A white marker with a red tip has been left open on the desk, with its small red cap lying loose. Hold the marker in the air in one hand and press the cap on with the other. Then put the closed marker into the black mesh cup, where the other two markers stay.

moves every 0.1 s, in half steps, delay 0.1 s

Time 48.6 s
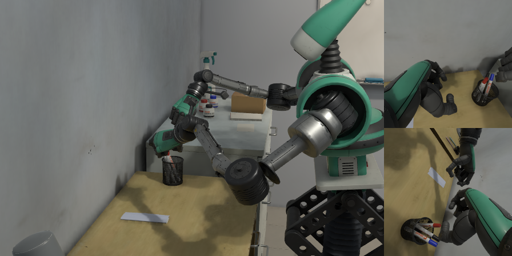C516 R490635722467594508469497405018t517524606i517570608m506544574r490540566l479539559e587613768 L481642687506575566599503487019t516477607i517430607m506457574r490460566l478461560e536626575

hold
hold
hold
hold
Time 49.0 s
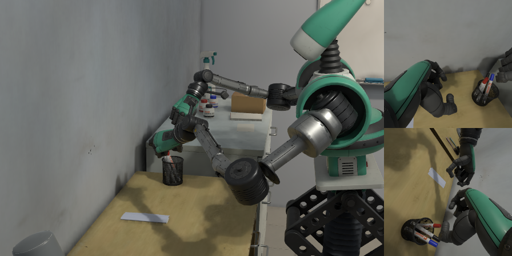C516 R490635722468594508469497405018t517524606i517570608m506544574r490540566l479539559e586613768 L481643687506575566599503487019t516477607i517430607m506457574r490460566l478461560e536626575

hold
hold
hold
hold
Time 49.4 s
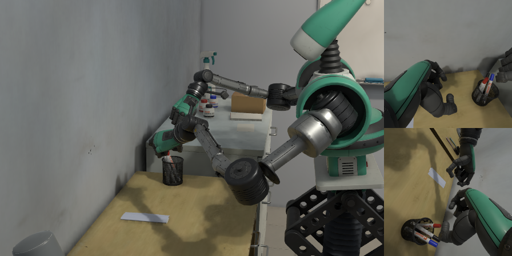C516 R490635722468594508469497405018t517524606i517570608m506544574r490540566l479539559e586613768 L481643687506575566599503487019t516477607i517430607m506457574r490460566l478461560e536626575

hold
hold
hold
hold
